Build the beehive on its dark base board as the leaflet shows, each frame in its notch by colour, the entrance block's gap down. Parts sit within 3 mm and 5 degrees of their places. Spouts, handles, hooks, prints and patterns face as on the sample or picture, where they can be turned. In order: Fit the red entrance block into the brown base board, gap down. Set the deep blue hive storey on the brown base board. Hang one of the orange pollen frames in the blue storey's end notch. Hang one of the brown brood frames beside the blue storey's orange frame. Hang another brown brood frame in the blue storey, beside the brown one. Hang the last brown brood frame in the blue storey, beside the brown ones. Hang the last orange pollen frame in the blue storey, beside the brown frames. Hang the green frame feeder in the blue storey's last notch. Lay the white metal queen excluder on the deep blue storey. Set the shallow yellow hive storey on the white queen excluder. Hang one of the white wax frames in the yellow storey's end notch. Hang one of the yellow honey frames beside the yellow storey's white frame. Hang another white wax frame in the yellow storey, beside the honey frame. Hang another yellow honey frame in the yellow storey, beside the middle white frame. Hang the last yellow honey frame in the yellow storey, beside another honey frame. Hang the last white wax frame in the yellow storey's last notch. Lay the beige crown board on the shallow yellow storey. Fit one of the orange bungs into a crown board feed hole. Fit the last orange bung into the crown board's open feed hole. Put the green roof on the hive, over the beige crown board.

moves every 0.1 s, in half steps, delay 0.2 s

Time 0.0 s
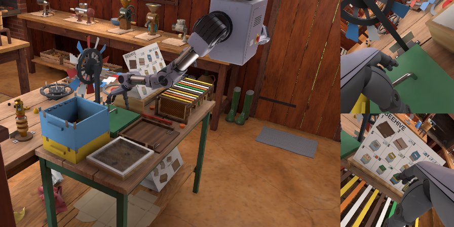C527 R540660737500600500411500546096t515488623i526605624m505606625r484606622l460602603e644604724 L441711676500600500589500454096t515512623i526395624m505394625r484394622l460398603e510635603

hold
R500494500e500494500 L500494500e500494500
R500480500e500480500 L500480500e500480500
R500464500e499460502 L500464500e500466500
R500454500e499432515 L499454502e502460501
R502452501e495412526 L500452500e503460499
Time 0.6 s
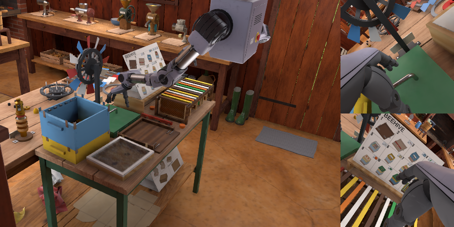C527 R540657737500600500411500546096t515488623i526605624m505606625r484606622l460602603e644602724 L441708676500600500589500454096t515512623i526395624m505394625r484394622l460398603e510633603

R502458501e501452504 L500458500e500458500
R500472500e505508474 L500472500e495460502
Re504520478 Le496478501
R500498500 L500498500
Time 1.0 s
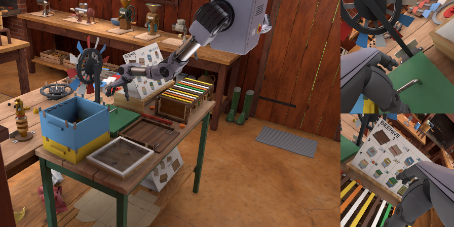C527 R540647737500600500411500546096t515488623i526605624m505606625r484606622l460602603e644588727 L441698677500600500589500454096t515512623i526395624m505394625r484394622l460398603e510624603

hold
hold
hold
hold
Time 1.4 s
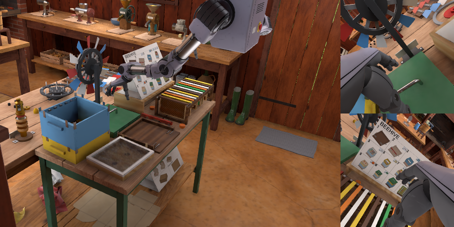C527 R540647737500600500411500546096t515488623i526605624m505606625r484606622l460602603e644590724 L441698676500600500589500454096t515512623i526395624m505394625r484394622l460398603e510621603

Lr500502500
Lr502525500l502510504
Lr505555484l508539504
Lr504558458l512560482
Lr502537446l510550455
Lr500510465l504522458
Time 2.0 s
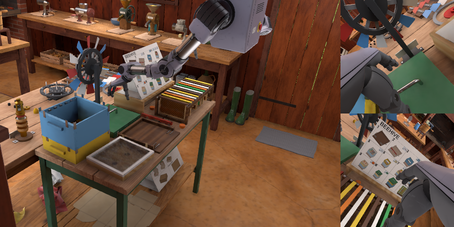C527 R540647737500600500411500546096t515488623i526605624m505606625r484606622l460602603e644590724 L441698676500600500589500454096t515512623i526395624m505394625r488437614l466426609e510621603

Lr500501485
Lr500500496l500501494
Ll500500495
Rr500498500
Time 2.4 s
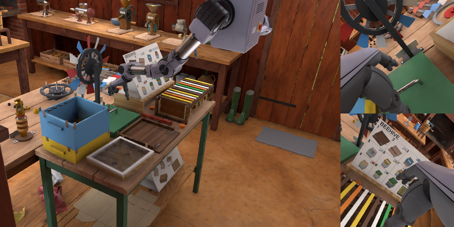C527 R540647737500600500411500546096t515488623i526605624m505606625r484606622l460602603e644590724 L441698676500600500589500454096t515512623i526395624m505394625r489460568l473462564e510621603

Rr502475500l502490504 Ll500499498
Rr505445484l508461504
Rr504442458l512440482
Rr502464446l510450455
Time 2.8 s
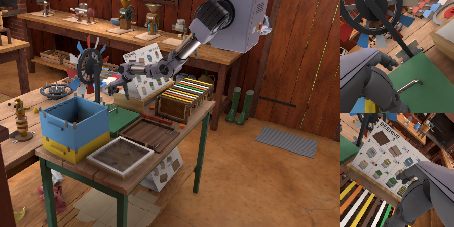C527 R540647737500600500411500546096t515488623i526605624m505606625r485589622l462595606e644590724 L441698676500600500589500454096t515512623i526395624m505394625r489460566l473462559e510621603

Rr500488466l504478458
hold
Rr500500495l500499494
Rt500502501i500498501m500498500l500500495 Lt500498501i500502501m500502500
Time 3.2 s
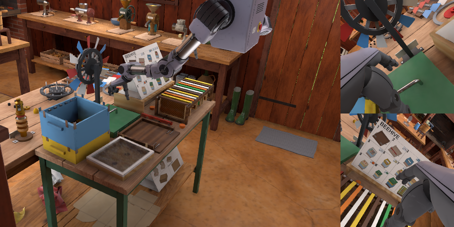C527 R540647737500600500411500546096t515488623i526605624m505606625r489540570l473537565e644590724 L441698676500600500589500454096t515512623i526395624m505394625r489460566l473462560e510621603

R500498500t500505501i499495501m500494500 L500498500t500495501i499505501m500506500
Rt500508501i499492501m500491500l500501498 Lt500492501i499508501m500509500
Rt500510501i499491500m500490500 Lt500490501i499509500m500510500
Rt500510500i499490500m500490500 Lt500490500i499510500m500510500
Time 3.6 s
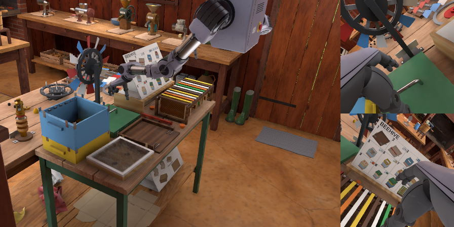C527 R540646737500600500411500546095t515492624i525601626m505602625r489540566l473538559e644589725 L441697676500600500589500454096t515508624i525399626m505398625r489460566l473462560e510621603

Rt500511500i499490500m500490500 Lt500489500i499510500m500510500
Rt500511500i499490500m500489500 Lt500489500i499510500m500511500
Rt500511500i499490500m500489500 Lt500489500i499510500m500511500
Rt500511500i499490500m500489500 Lt500489500i499510500m500511500
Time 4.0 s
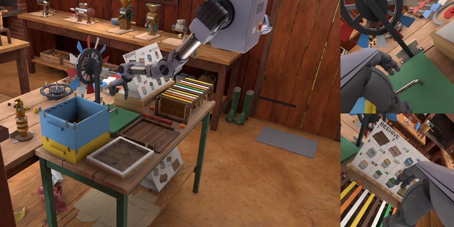C527 R540646737500600500411500546069t515505624i524588626m505589625r489540566l473538560e644589725 L441697676500600500589500454069t515495624i524412626m505411625r489460566l473462560e510621603

Rt500510500i499489500m500489500 Lt500490500i499511500m500511500
Rt500510500i499489500m500489500 Lt500490500i499511500m500511500
Rt500509500i499494500m500490500 Lt500491500i499506500m500507500
Rt500508500i499494500m500495500 Lt500492500i499506500m500505500
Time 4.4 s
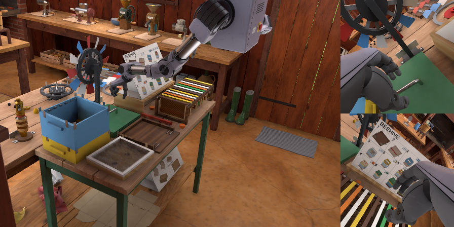C527 R540646737500600500411500546042t515518625i523575626m505575625r489540566l473538560e644589725 L441697676500600500589500454042t515482625i523425626m505425625r489460566l473462560e510621603

Rt500503500m500497500 Lt500497500m500504500
Lt500498499i500503499m500502499
Rt500506499i500496499m500495499r500500499l500500499 Lt500499500i500501500m500501500
Rt500501500i500499500m500499500r500500501l500499500 L492494493501498503500t500495499i500503499m500502499r500500499
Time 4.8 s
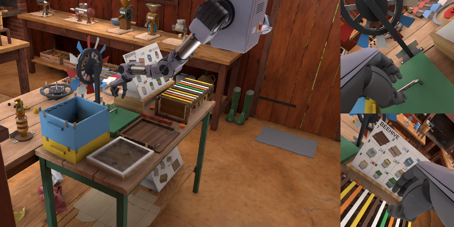C527 R540646737500600500411500546027t515526625i522567626m505567625r489540566l473538560e644589725 L441697676500600500589500454027t515474625i522433626m505433625r489460566l473462560e510621603

Rt500501500r500500501l500499500 L484488486504494508500t501488497i499507498m500506498r500500497l500500498
Ri500501500l500500501 L472478473506488513500t499500500i500499500m500500501r500501500l500501500
L463470461509486516500t499504501i500497501m500498501r500500501l500500501
L456460450512484519500l500500501
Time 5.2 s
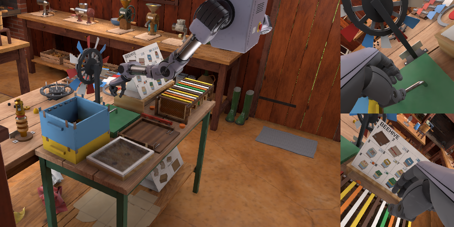C527 R540646737500600500411500546023t515528624i522566626m505566625r489540566l473537560e644589725 L438695674496600502590504457015t516466623i522438624m505437624r489460565l473462559e511623602

L459452447512482521500
Rl500500499 L464444440510482525500
L470442440512484526500
L477438439513484524500
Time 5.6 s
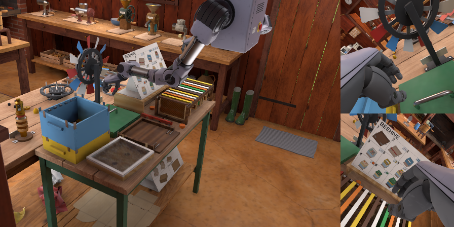C527 R540646737500600500411500546023t515528624i522566625m505566625r489540566l473537560e644589725 L428685664480598509593521470024t515472624i522434625m505433625r489460566l473462560e517629595

L482432436511484523500
L491426437510486525500
L496422435512486526500
L503422439512488526500
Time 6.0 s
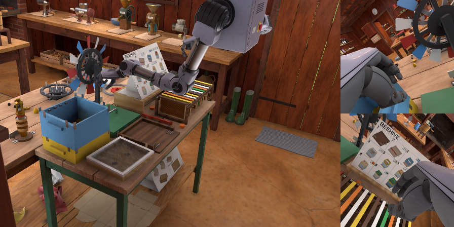C527 R540646737500600500411500546023t515528624i522566625m505566625r489540566l473537559e644589725 L423671650462591514590540484025t515473624i522434625m505433625r489460566l473462560e525635586

L507426445509490522500
L509442458507492517500
L508460473504496512500
L505482487502498507500
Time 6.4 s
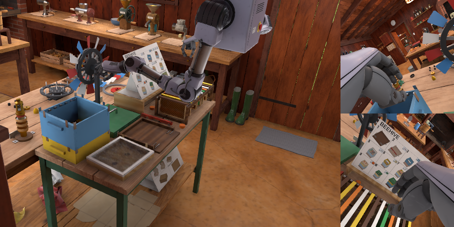C527 R540646737500600500411500546023t515528624i522566625m505566625r489540566l473537559e644589725 L423654638445582518583556495025t515473624i522434625m505433625r489460566l473462560e533639577

hold
hold
hold
L500498500
L498498499
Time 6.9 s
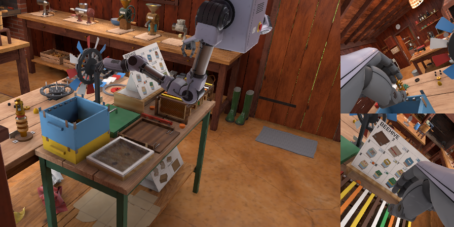C527 R540646737500600500411500546023t515528624i522566625m505566625r489540566l473537559e644589725 L424650635442579518580560497025t515473624i522434625m505433625r489460566l473462560e536640574

L494494498501500504500
L491486497503498510500
L483474494504498518500
L479460494506498525500
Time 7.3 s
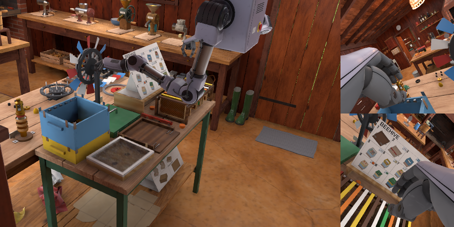C527 R540646737500600500411500546023t515528624i522566625m505566625r489540566l473537559e644589725 L423649635440578518579562497025t515473624i522434625m505433625r489460566l473462560e536640574

L477448494507500532500
L478438496509504539500
L483432500507512545500
L492430510507518547500
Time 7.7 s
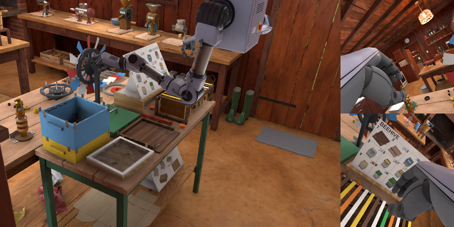C527 R540646737500600500411500546023t515528624i522566625m505566625r489540566l473537559e644589725 L418639634425562522564577501025t515473624i522434625m505433625r489460566l473462560e535640574

L503430520505526546500
L517438529498536542500
L530452536491544537500e493500489
L538474541485550529500e496498492
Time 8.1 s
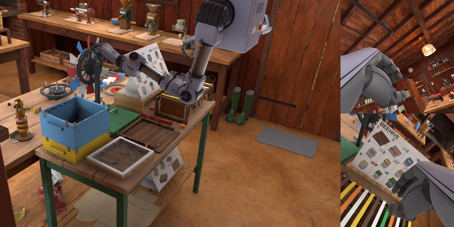C527 R540646737500600500411500546023t515528624i522566625m505566625r489540566l473537559e644589725 L417622637413533538534594496025t515473624i522434625m505433625r489460566l473462560e534640572

L548498545477554517500
L548524537466554505500
L547552523458550491500
L542572507452544481500
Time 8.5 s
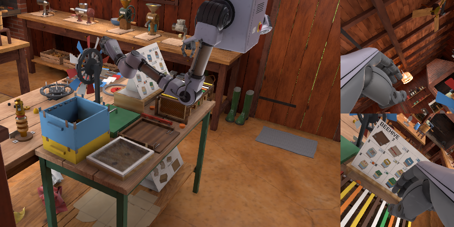C527 R540646737500600500411500546023t515528624i522566625m505566625r489540566l473537559e644588725 L426618647428526565511596474025t515473624i522434625m505433625r489460566l473462560e533640570

L536586488447536470500
L529590466445522463500
L523588447444510461500
L520584433443500458500
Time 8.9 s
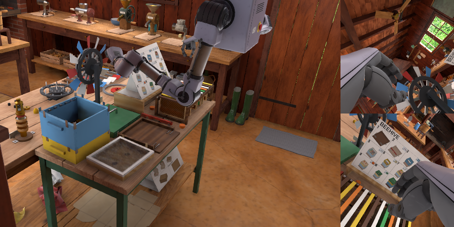C527 R540646737500600500411500546023t515528624i522566625m505566625r489540566l473537559e644588725 L436636647456560567512578438025t515473624i522434625m505433625r489460566l473462560e531640568

L514570424447490458500
L511556421452482462500
L509544421456478467500
L510532431465478473500
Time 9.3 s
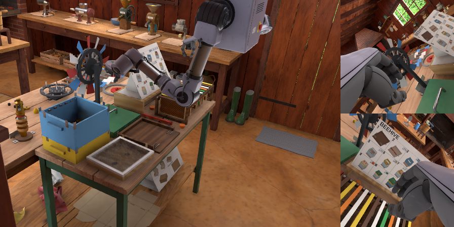C527 R540646737500600500411500546023t515528624i522566625m505566625r489540566l473537559e644588725 L441654631479591535533540415025t515473624i522434625m505433625r489460566l473462560e530639566

L508522441470480477500
L506514453476484483500
L504508470484488490500
L503504486
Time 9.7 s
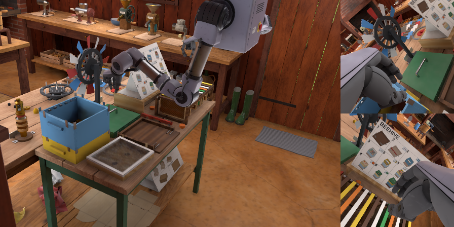C527 R540646737500600500411500546023t515528624i522566625m505566625r489540566l473537559e644588725 L443661615495600509552510415025t515473624i522434625m505433625r489460566l473462560e529639564

L501500496498498499500
L500500500
hold
hold
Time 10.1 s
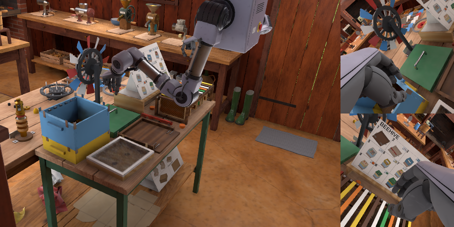C527 R540646737500600500411500546023t515528624i522566625m505566625r489540566l473537559e644588725 L444662612498600504556504417025t515473624i522434625m505433625r489460566l473462560e529639564

R490496492499492502500 L511518504t501498500i500501500
R476492483501484503500 L519538505t500499500m500501500
R466490475502476505500 L518558502
R456488469502470507500 L506568500
R453486470502468507500 L503562503500500500500
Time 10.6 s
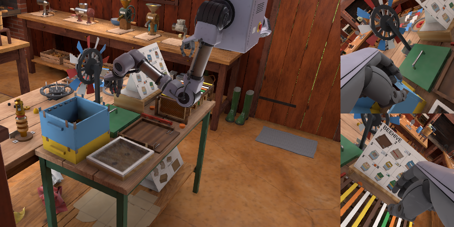C527 R538646735499600500409499540023t515528624i522566625m505566625r489540566l473537559e643596721 L446666613498600504555504417023t515472624i522434625m505434625r489460566l473462560e532640565

R450484467500466506500 L500546500
R455486467502466505500 L501524498
R459488472502470505500
R466490477501476504500
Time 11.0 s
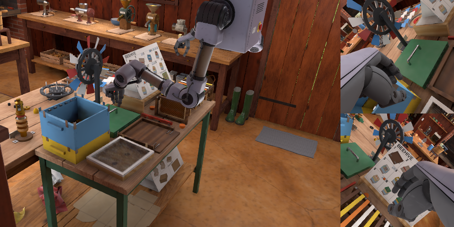C527 R527643728494600500402494517023t515528624i522566625m505566625r489540566l473537559e633615712 L447679613498600503555504417023t515472624i522434625m505434625r489460566l473462560e536640565

R474492482501482504500
R488496492
R497498497 L500500500
hold
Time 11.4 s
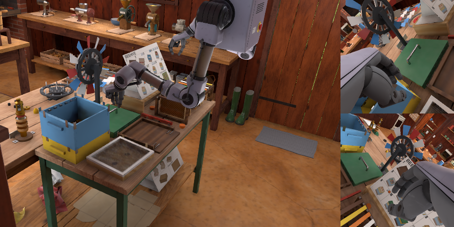C527 R519640723490600500400490498023t515528624i522566625m505566625r489540566l473537559e622623707 L447680613498600503556504417023t515472624i522434625m505434625r489460566l473462560e536640565

hold
hold
B499501495
B499503487
B498506477
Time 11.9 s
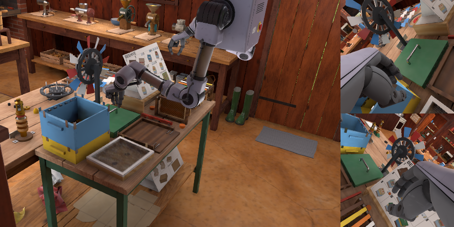C527 R519640723490599500401490498023t515528624i522566625m505566625r489540566l473537559e621624706 L447680613498600503556504417023t515472624i522434625m505434625r489460566l473462560e536640565

B496509469
B495511460
B495513452
R499500502 B495515444
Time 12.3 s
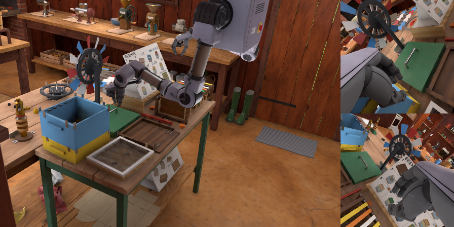C527 R526640724490599501401490504023t515528624i522566625m505566625r489540566l473537559e628624701 L448680619498600503550504414023t515472624i522434625m505434625r489460566l473462560e533640565

B494516438
B493518434
B493519428
B493520425
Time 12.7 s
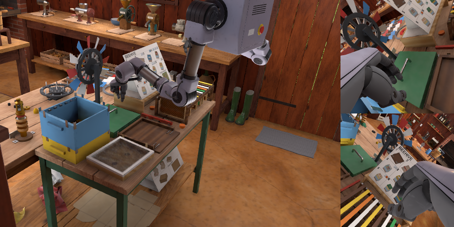C527 R545640725490599502403490521023t515528624i522566625m505566625r489540566l473537559e642624686 L451680634499600504535504406023t515472624i522434625m505434625r489460566l473462560e526640567

B493521422
B492521421
B492521421
B492521421
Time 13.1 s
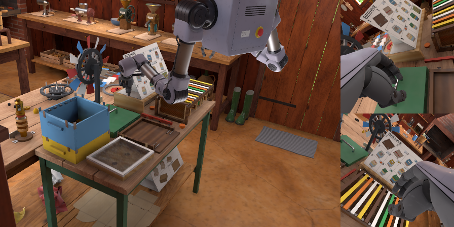C527 R572640720491599504410490542023t515528624i522566625m505566625r489540566l473537559e657623660 L459680654500600504513504401023t515472624i522434625m505434625r489460566l473462560e516640571

B493521422
B493521425
B493519430
B493518433
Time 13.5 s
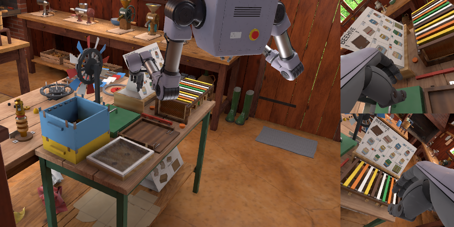C527 R598640709492599507423490563023t515528624i522566625m505566625r489540566l473537559e665623630 L472680672500600504488504401023t515472624i522434625m505434625r489460566l473462560e508640578

B494516439
B495514446
B495512453
B496510462
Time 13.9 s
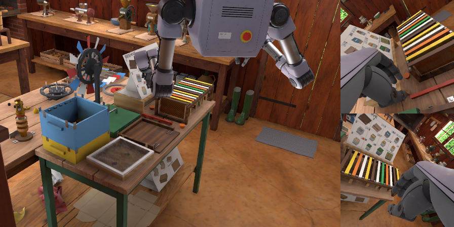C527 R616640695494599508437490577023t515528624i522566625m505566625r489540566l473537559e667624604 L486680684501600504468504405023t515472624i522434625m505434625r489460566l473462560e502640585

B497508471
B498506479
B498503489
hold
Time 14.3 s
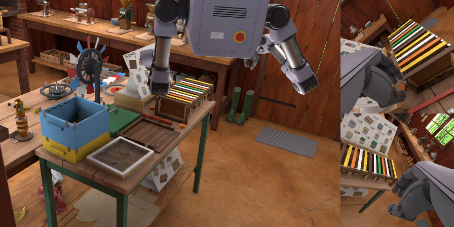C527 R626640685495599509447490584023t515528624i522566625m505566625r489540566l473537559e665624589 L495680690502600503457504410023t515472624i522434625m505434625r489460566l473462560e499640590

hold
hold
hold
hold
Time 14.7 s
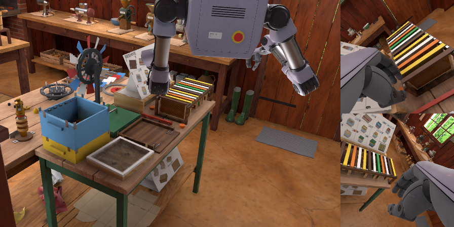C527 R628640683495599509449490585023t515528624i522566625m505566625r489540566l473537559e665624586 L497680691502600504455504411023t515472624i522434625m505434625r489460566l473462560e499640590

L503520499
L507544498500498500500
L506568496
L503582499
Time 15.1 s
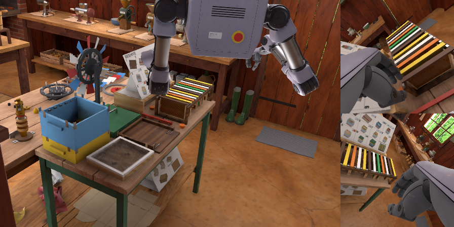C527 R628640683495599509449490585023t515528624i522566625m505566625r489540566l473537559e665624586 L497683691502600503456504410023t515472624i522434625m505434625r489460566l473462560e499640590

L500590500
L500592500
L500594500
L500594500
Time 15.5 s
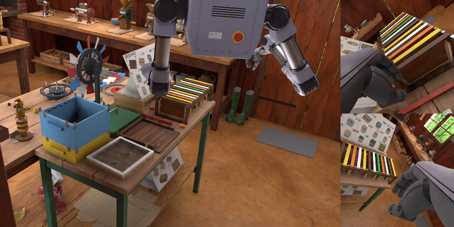C527 R628640683495599509449490585023t515528624i522566625m505566625r489540566l473537559e665624586 L498701690502600503456504410023t515472624i522434625m505434625r489460566l473462560e500640590

L500590500
L499582497
L498564499
L500546500
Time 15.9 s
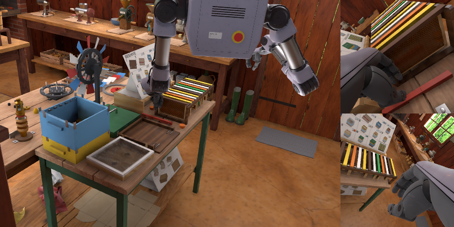C527 R628640683495599509449490585023t515528624i522566625m505566625r489540566l473537559e665624586 L498722690502600503456504410023t515472624i522434625m505434625r489460566l473462560e499639596

L500524500
hold
hold
hold
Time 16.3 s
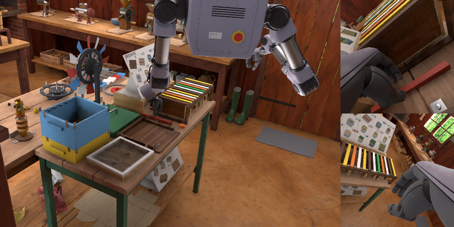C527 R628640683495599509449490585023t515528624i522566625m505566625r489540566l473537559e665624586 L498730690502600504456504410023t515472624i522434625m505434625r489460566l473462560e499638602

L502516501
L501530503500502500500
L501532503
L499524502t500499500i500502500m500501500
L501516498t500496500i500505500m500505500
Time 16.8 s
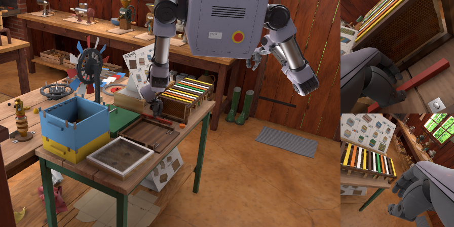C527 R628640683495600509449490585023t515528624i522566625m505566625r489540566l473537559e665624586 L498733690502600504456504410023t515472624i522434625m505434625r489460566l473462560e498637606

L500506500
Lt500496500i499505500m500505500
Lt500496500i499505500m500505500
Lt500496500i499506500m500505500
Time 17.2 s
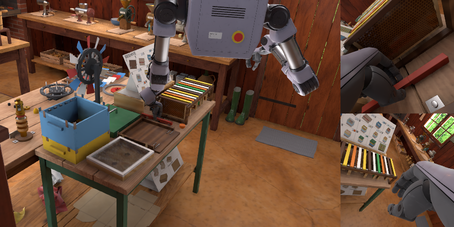C527 R628640683495599509449490585023t515528624i522566625m505566625r489540566l473537559e665624586 L498737690502600504455504411016t515469624i522438625m505438625r489460566l473462560e498636610

Lt500499500i500502500m500501500
Lt502487496i500506498m500504498r500500499l500500499
Lt503476491i499511495m500509495r500500497l500500497
L500496500t504469486i499515493m500514493
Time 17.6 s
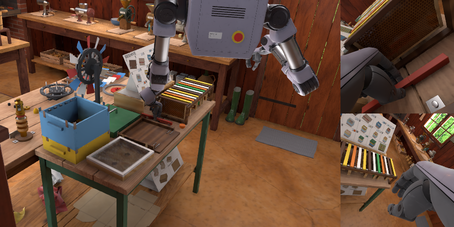C527 R628640683495599509449490585023t515528624i522566625m505566625r489540566l473537559e665624586 L498737691502600504455504411012t515468625i521442626m505441626r489460566l473462560e498636610

L500472500r500500497l500500497
L502450494500504500500t504470487i499517493m500515493r500500497l500500498
L506442479500514500500l500500498
L506446466500526500500r500500497l500500498
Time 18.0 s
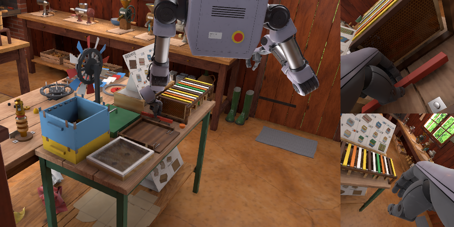C527 R628640683495599509449490585023t515528624i522566625m505566625r489540566l473537559e665624586 L498733690502600504455504411008t515465624i521442625m505442625r489460563l473462556e498637607

L507464456500534500500
L509484452500538500500r500499497l500499498
L509492450500540500500
L509494450499538497500
